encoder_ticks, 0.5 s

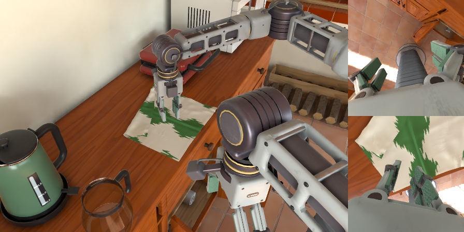R joints 105 85 -110 97 -89 86 -82, 498 -561 91, -2 0 -100, -100 -5 2, 36. L joints 105 17 -89 92 -76 94 -104, 505 -56 244, 0 0 -100, 0 -100 0, 112. Torso joints 358. Camera 684 209 732, -20 -74 -64, -97 25 0
3248,3019,797,3149,1032,3027,1119,36,3237,2237,1034,3097,1183,3122,868,112,358

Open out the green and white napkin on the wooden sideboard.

3216,2836,756,2968,1094,2948,1346,36,3238,2237,1035,3098,1184,3123,870,112,357
